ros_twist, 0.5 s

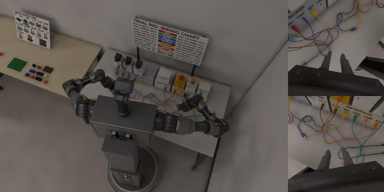R 390 -344 209, 34 16 -93, 42 -91 0, 35. L 446 169 184, 16 -41 -90, -92 -38 0, 29. Base. Camera -448 -227 1874, 47 10 -88, 20 -98 -1

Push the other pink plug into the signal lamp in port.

right_twist: {linear: {x: 0.000, y: 0.000, z: 0.000}, angular: {x: 0.00, y: 0.00, z: 0.00}}
right_gripper: {position: 0.035}
left_twist: {linear: {x: 0.001, y: 0.000, z: -0.001}, angular: {x: 0.00, y: 0.00, z: 0.00}}
left_gripper: {position: 0.029}
cmd_vel: {linear: {x: 0.000, y: 0.000}, angular: {z: -0.638}}
